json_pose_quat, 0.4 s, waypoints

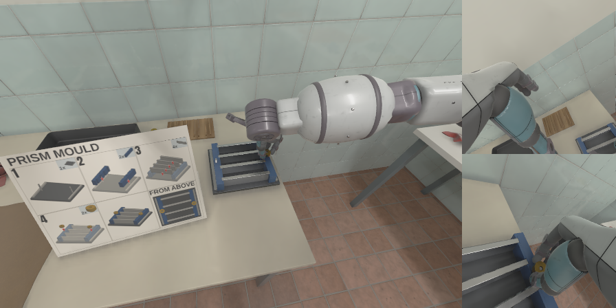R 621 -233 74, -1 1 -100, 64 -77 -1, 18, tips 22 38 153, 31 75 154, 5 77 154. L 665 -72 588, 0 0 -100, -100 0 0, 119, tips 22 14 152, 30 -130 154, 6 -130 154. Base. Head -11 49. Camera 204 -15 575, 65 -13 -75, -20 -98 0
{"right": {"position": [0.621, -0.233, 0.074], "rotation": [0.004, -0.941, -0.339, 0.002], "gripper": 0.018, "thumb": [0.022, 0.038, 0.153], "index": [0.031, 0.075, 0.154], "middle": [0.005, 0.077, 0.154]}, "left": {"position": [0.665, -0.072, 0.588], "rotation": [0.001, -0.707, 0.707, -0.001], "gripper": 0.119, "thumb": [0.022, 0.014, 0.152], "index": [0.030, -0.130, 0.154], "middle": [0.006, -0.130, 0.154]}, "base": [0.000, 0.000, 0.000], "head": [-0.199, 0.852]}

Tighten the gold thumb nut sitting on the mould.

{"right": {"position": [0.620, -0.231, 0.074], "rotation": [0.002, -0.940, -0.340, 0.003], "gripper": 0.014, "thumb": [0.022, 0.038, 0.152], "index": [0.031, 0.075, 0.153], "middle": [0.006, 0.077, 0.154]}, "left": {"rotation": [-0.001, -0.707, 0.707, 0.000]}, "head": [-0.198, 0.853]}
